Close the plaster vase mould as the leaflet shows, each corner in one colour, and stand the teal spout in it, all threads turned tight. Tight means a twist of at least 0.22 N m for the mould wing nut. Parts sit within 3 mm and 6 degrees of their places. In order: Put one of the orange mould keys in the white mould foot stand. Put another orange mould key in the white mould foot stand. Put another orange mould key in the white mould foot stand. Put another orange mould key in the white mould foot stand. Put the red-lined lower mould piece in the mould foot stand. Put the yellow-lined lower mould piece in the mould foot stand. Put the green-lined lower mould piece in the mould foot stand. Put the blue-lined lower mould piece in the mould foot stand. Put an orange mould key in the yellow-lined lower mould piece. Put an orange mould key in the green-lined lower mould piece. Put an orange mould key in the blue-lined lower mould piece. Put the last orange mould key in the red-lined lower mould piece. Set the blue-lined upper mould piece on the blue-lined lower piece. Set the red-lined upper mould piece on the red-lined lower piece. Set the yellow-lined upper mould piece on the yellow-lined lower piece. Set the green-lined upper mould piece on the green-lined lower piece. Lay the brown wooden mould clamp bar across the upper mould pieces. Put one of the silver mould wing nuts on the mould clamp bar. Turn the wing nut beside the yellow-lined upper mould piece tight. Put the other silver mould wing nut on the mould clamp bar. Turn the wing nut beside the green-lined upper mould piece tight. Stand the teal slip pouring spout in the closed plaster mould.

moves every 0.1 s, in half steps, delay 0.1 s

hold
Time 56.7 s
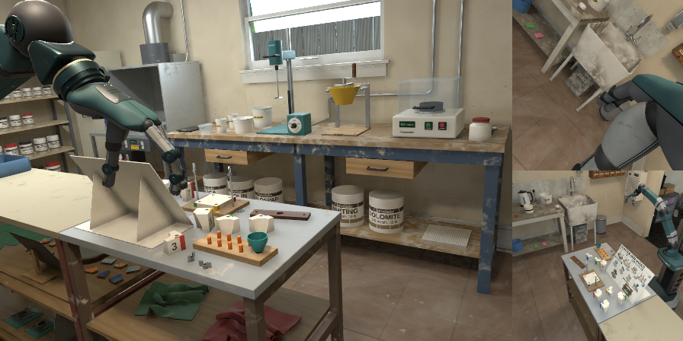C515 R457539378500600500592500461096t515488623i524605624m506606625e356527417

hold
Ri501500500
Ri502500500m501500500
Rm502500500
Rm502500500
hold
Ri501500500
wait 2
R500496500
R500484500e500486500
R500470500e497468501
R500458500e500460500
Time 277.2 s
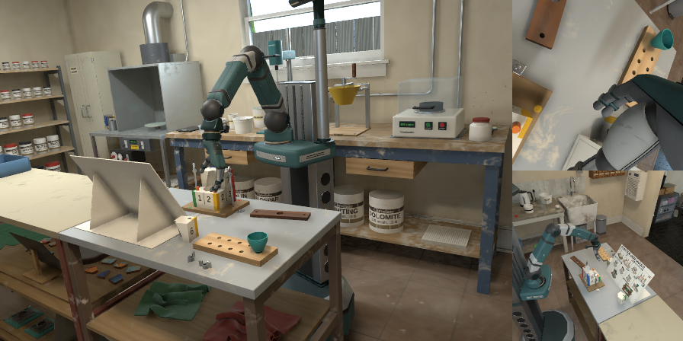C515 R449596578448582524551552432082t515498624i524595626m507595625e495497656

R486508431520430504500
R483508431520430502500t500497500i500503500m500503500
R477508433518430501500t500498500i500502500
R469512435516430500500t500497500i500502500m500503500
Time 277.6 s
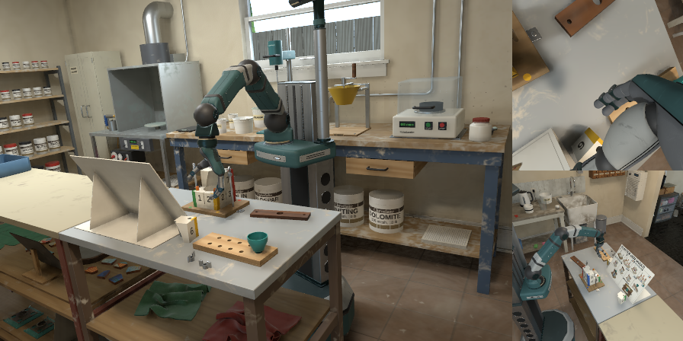C515 R445598562438578506575561475088t515495624i524599626m507598625e491511642

R456516439512430500500m500502500
R448522444510434499500i500501500
R454526459508448498500
R467530473504464497500
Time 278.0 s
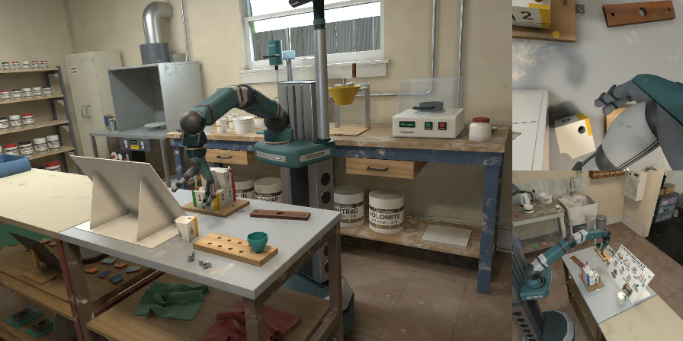C515 R437602549442580483577561521092t515493624i524601625m507600625e485532629

R482518488500482500500
hold
hold
hold
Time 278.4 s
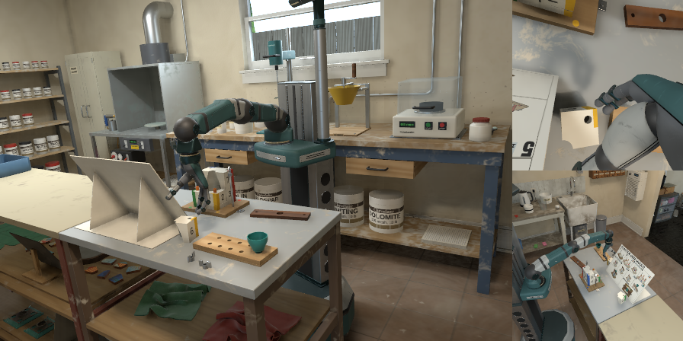C515 R434605546445580477574560531093t515493624i524601625m507600625e481545626

R499518497
R498536499
R500544500
R500544500
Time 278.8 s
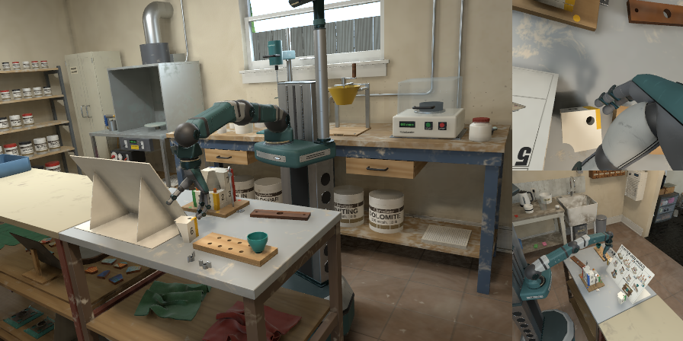C515 R433610546444580477574560531093t515493624i524601625m507600625e481546626

R500544500
R500544500
R500542500
R500536500
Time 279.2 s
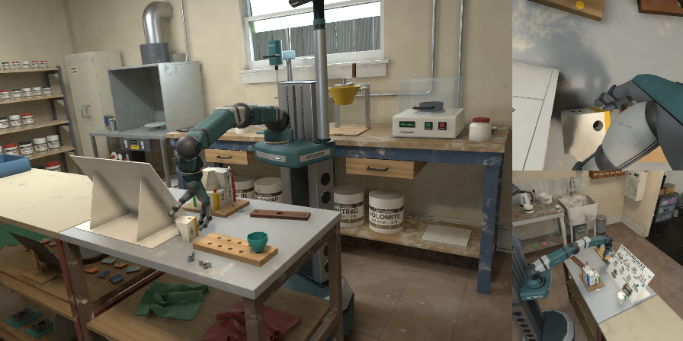C515 R433620546444580477574560531093t515493624i524601625m507600625e481549625

R500522500
hold
hold
Rt500505500i500496500m500495500
hold
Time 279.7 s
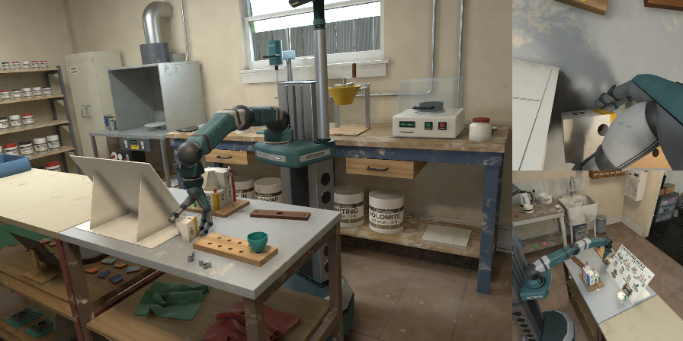C515 R433624546444580477574560531092t515493624i524600626m507600625e481551625

Rt500504500i500496500m500495500
Rt500504500i500496500m500495500
Rt500504500i500496500m500495500
Rt500504500i500501500m500495500
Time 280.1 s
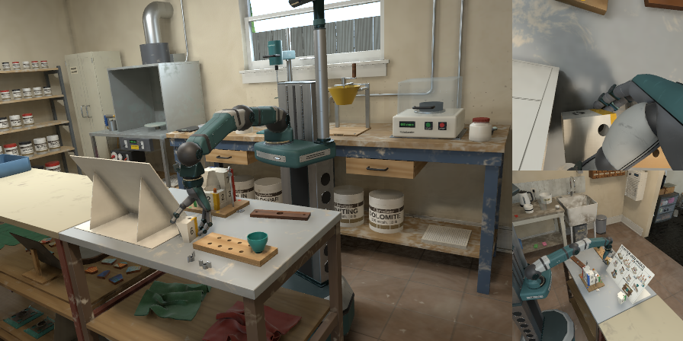C515 R433624546444580477574560531081t515499625i524595626m507594625e481551625

Rt500499500m500495500
Rt500501500i500498500m500499500
Rt500505500i500496500m500498500
hold
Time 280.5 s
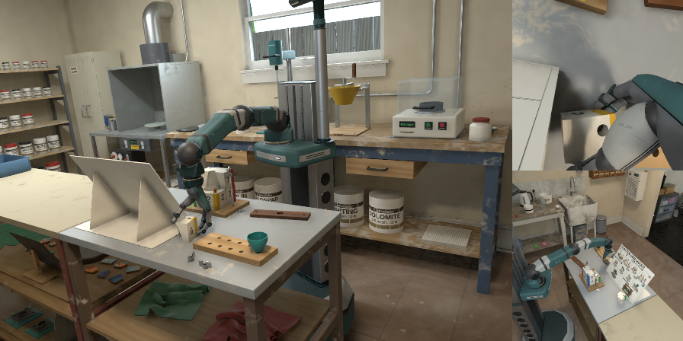C515 R433624546444580477574560530076t515501624i524594625m506590625e481551625

Rt500505500i499497500m500497500
Rt500505500i499496500m500496500
hold
Rt500506501
hold
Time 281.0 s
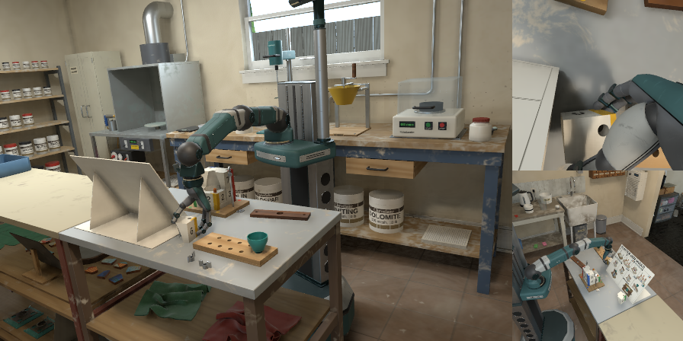C515 R433624546444580477574560531075t515501624i524593625m506590625e481551625

R502500501500502500500
R513500509500512500500
R525500521500524500500
R534500530500534500500
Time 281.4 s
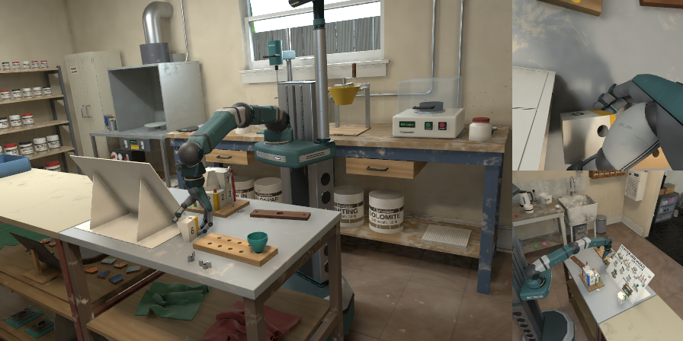C515 R435624547443580481576560526075t515501625i524592625m506589625e481549625

R537500532500542500500
R538500530500546500500
R538500530500548500500
R537500529500550500500
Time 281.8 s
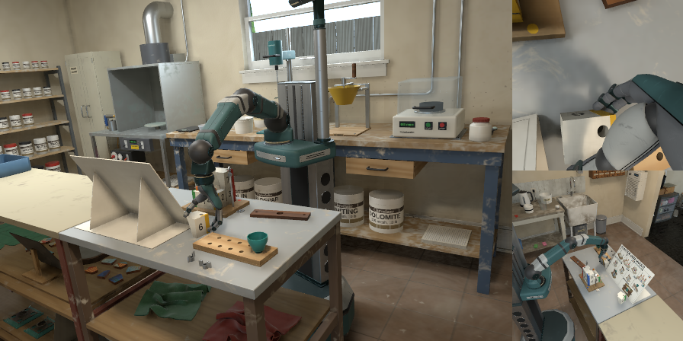C515 R443624555440580500580560500075t515501625i524592625m506589625e485536627

R533500527501554498500
R529500525501556498500
R524500522500556500500
R521500520500556500500
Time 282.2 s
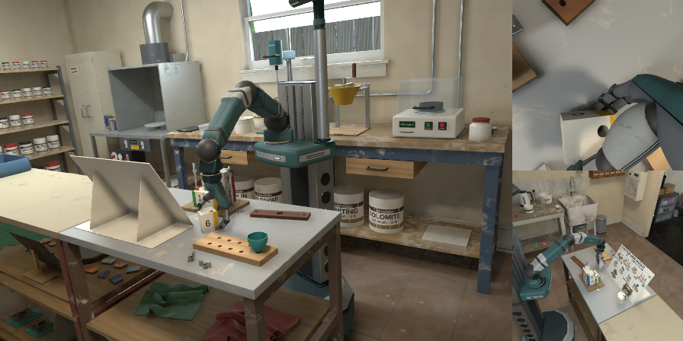C515 R450624561445580524573560468075t515501625i524592625m506589625e488529629

R516500516501556498500
R512500511501556498500
R507500508500556500500
R503500506500554500500
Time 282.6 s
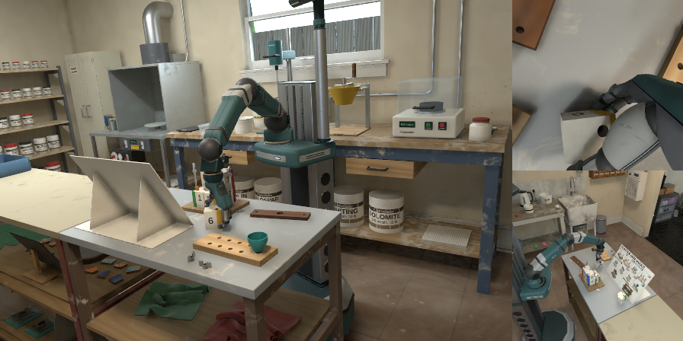C515 R454624565460580545553560441075t515501625i524592625m506589625e488527631

R501500503500550500500
R497500501500538500500
R496500500500526500500
hold
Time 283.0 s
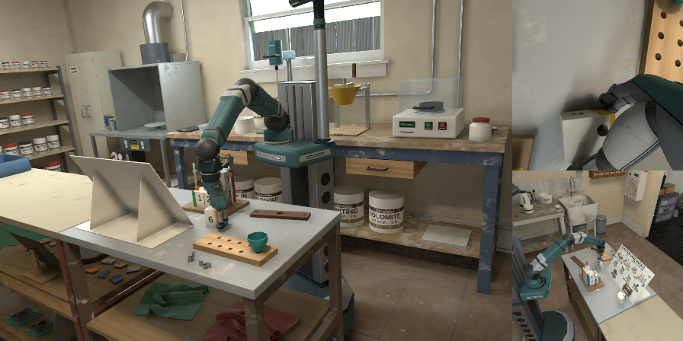C515 R455624566477580555531560426074t515501625i524593625m506589625e487527631

R500502500500504500500
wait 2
Rt500504500i499498500m501499500
R500500500t500501500i500499500
Rt500499500i500501500m500501500
Rt500497500i500504500m500504500
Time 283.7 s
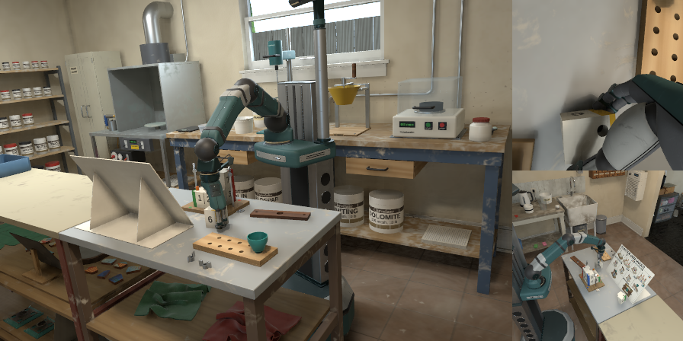C515 R455624566479580556528560425076t515500624i525593625m506589625e487527631

Rt500495500i500506500m500506500
Rt500492500i499508500m500511500
Rt500496500i499505500
Ri499501500
hold
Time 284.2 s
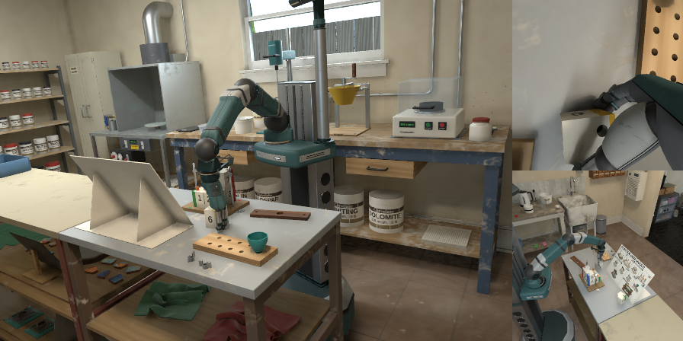C515 R455624566479580556528560425092t515493624i524600625m506599625e487527631

hold
R500498500
R500484500
R500472500
R501474498
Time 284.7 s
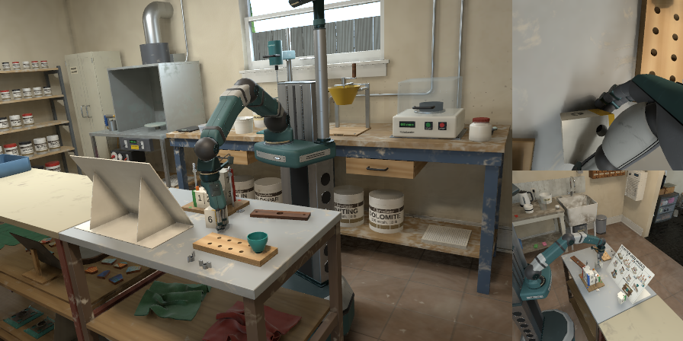C515 R455623566479580556528560425092t515493624i523600625m506601625e487527631

R499482493497502501500
R494488485491508504500
R491488479483512507500i500499500m500499500
R489488483483512507500t500505501i500497501m500497500
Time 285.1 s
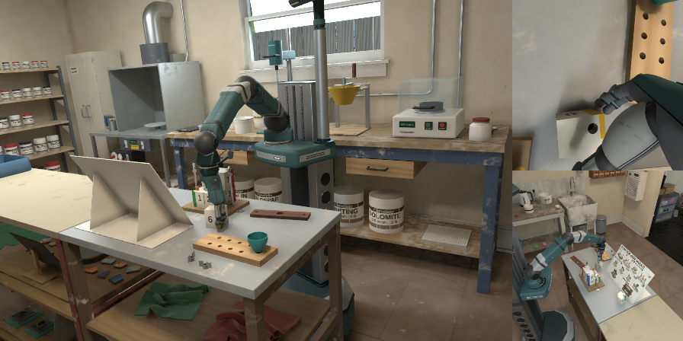C515 R455618564479581554525558423092t515493624i523600625m506601625e488525632

R487490486486512504500t500505500i500496500m500495500
R488492489489512503500t500503500i500498500m500498500
R489492492489510503500t500501499i500497499m500496500
R491490495486510504500i500499500m500499500
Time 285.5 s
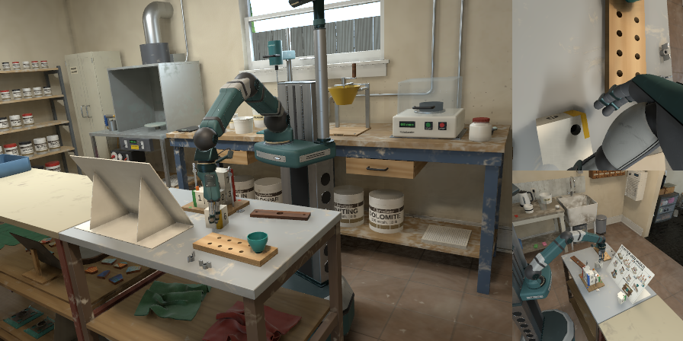C515 R452616561480586548517551416084t515498625i523597626m506597625e488522634

R490490497486510504500t500504500i500498500m500497500
R491490500486510504500t500502500i500498500m500499500
R492490502487510502500t500505500i500496500m500497500
R494490506489510503500t500505500i501495500m500495500
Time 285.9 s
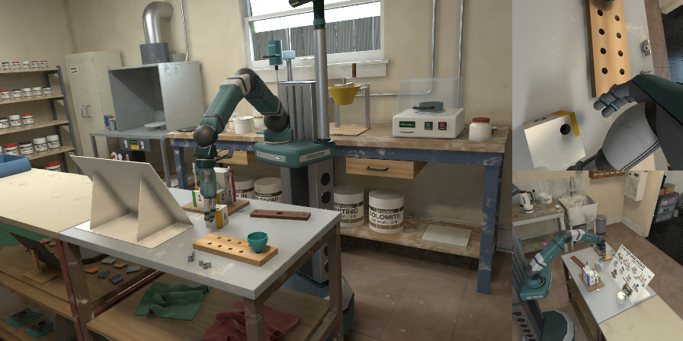C515 R450615559481589541508543410080t515500624i523595625m506595625e488517637

R496492507487510502500t500505500i501494500
R497494510486510504500t500505500i500495500m500495500
R498494512487510502500t500505500i500494500m500495500
R500492513487510502500t500504500m501495500
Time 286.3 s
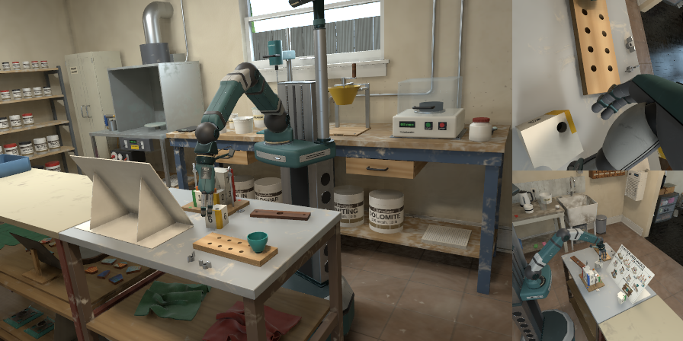C515 R449613560482592534500534406069t515505624i524588625m506590625e489512641

R501492514487510502500t500502500i500499500m500499500
R502490522483512502500t500505500i500497500m500498500
R502490526480516503500t500501500i500499500m500499500
R501496523482514504500t500505500i500497500m500497500
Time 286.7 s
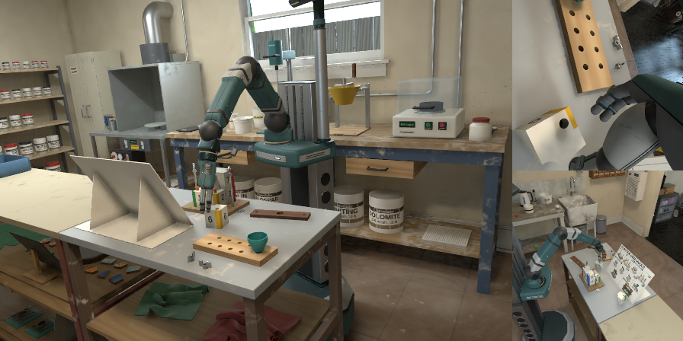C515 R449611564483596524491523403059t515510624i524584625m506585625e491506646

R500506513487508502500t500499500i500499500
R500506504493504501500t500499500i500500501
R499504502i500501500
R500500500500500500500
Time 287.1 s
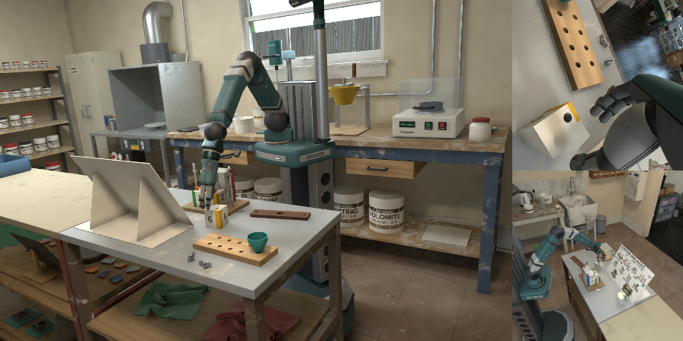C515 R449611567483597515483513402055t515512624i524582625m506583625e492502650

R500500500
hold
R502504505500502500500
R501512510
R501522507501502498500
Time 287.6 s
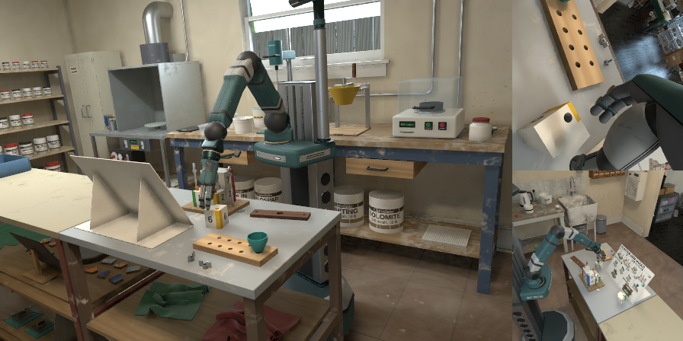C515 R450612567483597515483512402057t515511624i524583625m506583625e492502650

R501530503
R500532500
R500530500
R500520500
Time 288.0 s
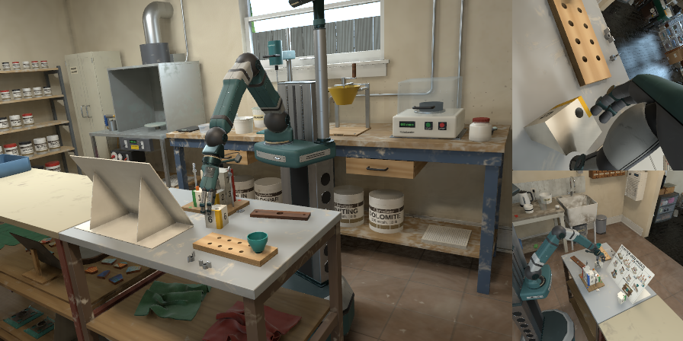C515 R450618568484597516482513402057t515511624i524583625m506583625e491505648

R500506500
hold
Rt500505500i500495500m500495500
hold
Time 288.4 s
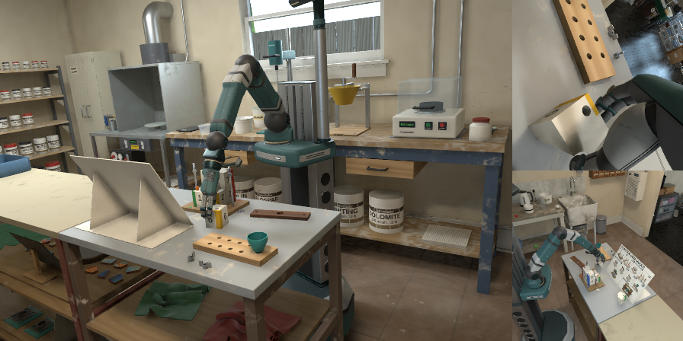C515 R450620568484597516482513402057t515511624i524583625m506583625e490506647

Rt500505500i500495500m500495500
Rt500504500i500495500m500495500
Rt500504500i500495500m500495500
Rt500504500i499500500m500495500
